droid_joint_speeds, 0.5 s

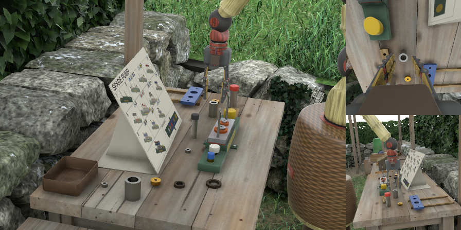R joints 40 11 32 101 0 36 -111, 415 -327 85, 0 0 -100, 94 -34 0, 52. Torso joints 229. Base. Camera 751 1636 804, -9 -92 -38, -100 8 5

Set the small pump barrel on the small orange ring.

[0.00, 0.03, 0.02, -0.01, 0.00, -0.04, 0.00, 0.61, 0.000, 0.000, 0.000, 0.000]
